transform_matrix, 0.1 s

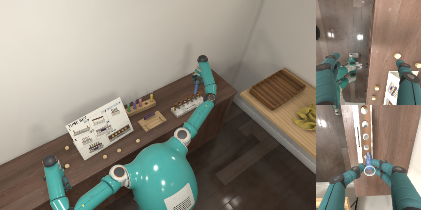R 434 -653 1032, 2 1 -100, 100 0 2, 14, tips 0 -15 145, 12 14 146, -12 17 147. L 298 502 977, 0 -1 -100, 100 1 0, 126, tips 0 75 145, 12 -74 147, -12 -74 147. Base. Camera -480 374 2382, 52 -37 -77, -56 -83 2
right matrix: -0.001 1.000 0.016 0.434 1.000 0.001 0.009 -0.653 0.009 0.016 -1.000 1.032; gripper: 0.014; thumb: 0.000 -0.015 0.145; index: 0.012 0.014 0.146; middle: -0.012 0.017 0.147
left matrix: -0.011 1.000 0.002 0.298 1.000 0.011 -0.010 0.502 -0.010 0.002 -1.000 0.977; gripper: 0.126; thumb: 0.000 0.075 0.145; index: 0.012 -0.074 0.147; middle: -0.012 -0.074 0.147
base: 0.000 0.000 0.000

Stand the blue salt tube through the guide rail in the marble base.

right matrix: -0.005 1.000 0.016 0.431 1.000 0.005 -0.001 -0.668 -0.001 0.016 -1.000 1.032; gripper: 0.000; thumb: 0.000 -0.004 0.140; index: 0.012 0.005 0.143; middle: -0.012 0.005 0.143
left matrix: -0.011 1.000 0.002 0.298 1.000 0.011 -0.009 0.502 -0.009 0.002 -1.000 0.976
